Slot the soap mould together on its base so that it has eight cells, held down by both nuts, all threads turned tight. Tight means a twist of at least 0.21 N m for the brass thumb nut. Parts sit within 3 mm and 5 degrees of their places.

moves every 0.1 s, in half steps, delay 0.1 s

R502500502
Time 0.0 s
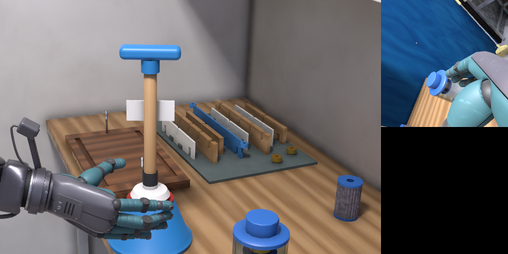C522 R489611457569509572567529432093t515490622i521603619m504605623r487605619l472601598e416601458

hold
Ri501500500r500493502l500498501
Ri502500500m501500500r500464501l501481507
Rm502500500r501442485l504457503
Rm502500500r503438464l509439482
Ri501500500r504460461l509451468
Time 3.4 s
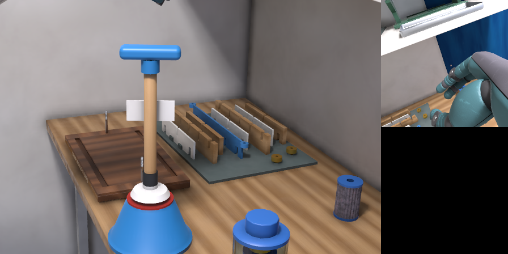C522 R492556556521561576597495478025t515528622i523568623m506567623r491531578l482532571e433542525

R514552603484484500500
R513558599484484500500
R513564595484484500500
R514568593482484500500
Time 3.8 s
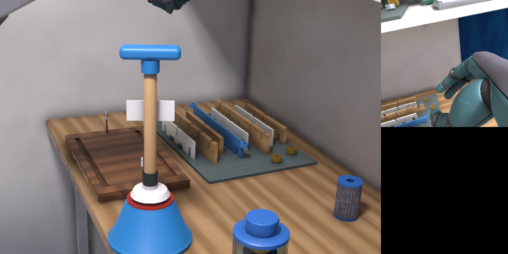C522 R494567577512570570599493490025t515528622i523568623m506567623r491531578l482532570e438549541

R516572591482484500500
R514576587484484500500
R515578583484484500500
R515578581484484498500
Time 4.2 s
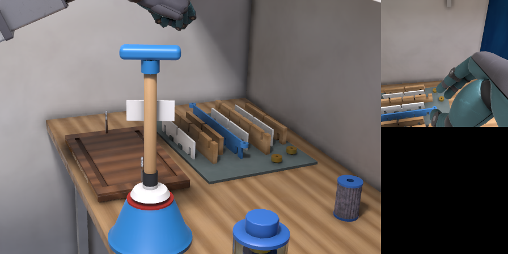C522 R496581594505578563600492501025t515528622i523568623m506567623r491531578l482532570e443555553

R515580581484484498500
R515582583482486500500
R513582582482486500500
R513580581484484500500
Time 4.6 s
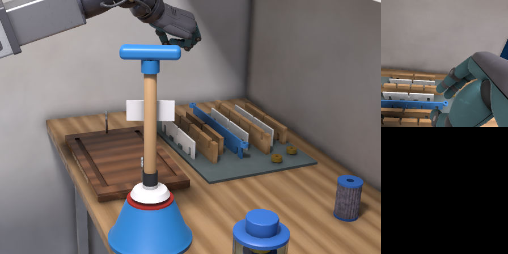C522 R499598611499585553599492513025t515528622i523568623m506567623r491531578l482532570e449566569

R513582581484484500500
R516580579484484500500
R515580581482484498500
R514582579484484498500
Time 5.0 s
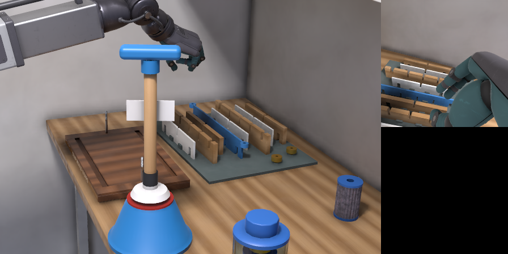C522 R501615627494591542597495525025t515528622i523568623m506567623r491531578l482532570e456577585

R512588574484486500500
R511590564484486500500
R509594556484486500500
R507582535488488498500
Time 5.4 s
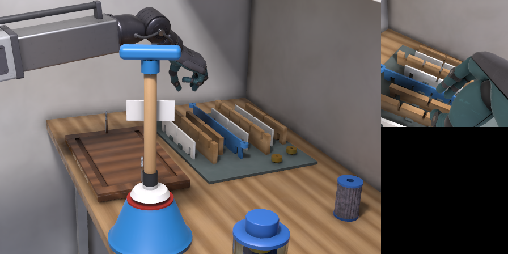C522 R503634643490595530593498536025t515528622i523568623m506567623r491531578l482532570e462589602

R504566517494492499500
R502540502498498500500
hold
hold
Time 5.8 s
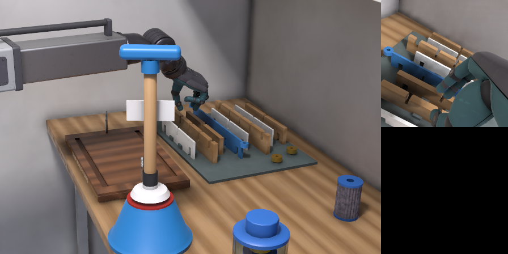C522 R504649648489597523591500542025t515528622i523568623m506567623r491531578l482532570e464600608

R502498498500500500500
hold
hold
R503498496
hold
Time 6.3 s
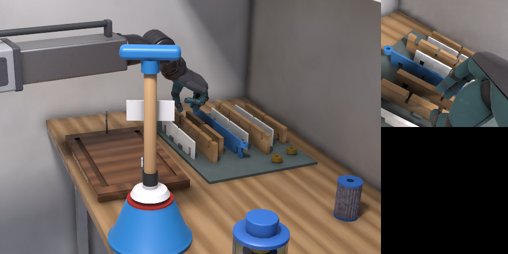C522 R504648648489597523591500542025t515528622i523568623m506567623r491531578l482532570e464600608

hold
R502502498
R503512505
R503524508
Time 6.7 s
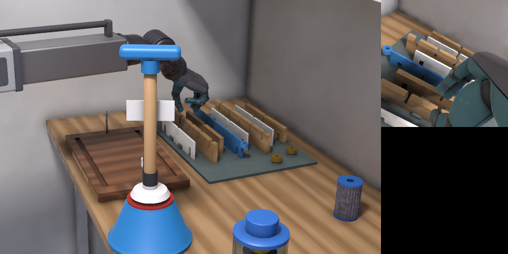C522 R505649648489597523591500542025t515528622i523568623m506567623r491531578l482532570e464601608

R503538508500498500500
R503548505
R502548502
R502536500
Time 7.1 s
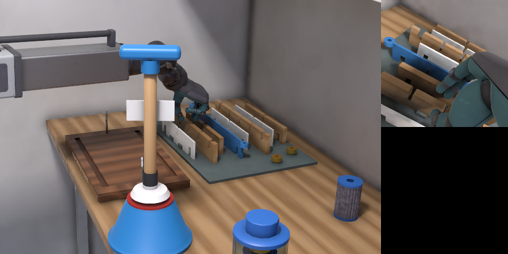C522 R505657649489597523590500543025t515528622i523568623m506567623r491531578l482532570e465606609

R500518498
hold
hold
Rt500503500i500496500m500496500
R502500498t500505500i500494500m500495500
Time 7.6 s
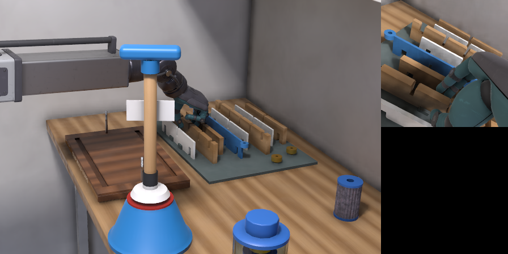C522 R505661649489597523590500543025t515528622i523568623m506567623r491531578l482532570e465610609

Ri500493499m500495500
Rt500504500i500494499m500495500
Rt500504500m500495500
Rt500504500m500495500
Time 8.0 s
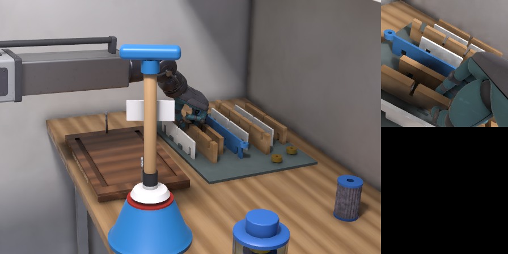C522 R505661649489597523590500543014t515533622i523561622m506562623r491531578l482532570e465611609

Rt500504500i500497499m500494500
Rt500499500i500496499m500500499
Rt500504499i500499500m500497499
Rt502514494i499496499m499493496r500499497l501500498
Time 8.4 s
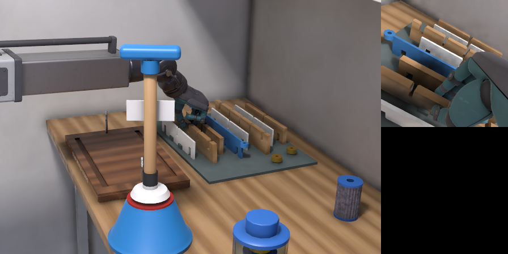C522 R505661649489597523590500543010t515533623i524558622m507559623r491531578l482532570e465611609

Rt503523490i498492498m499488495r500499496l501499496
Rt503524489i498489497m499486494r500499496l502499496
R500490498m499486493r500499496l502499496
R500472498r500499496l502500496
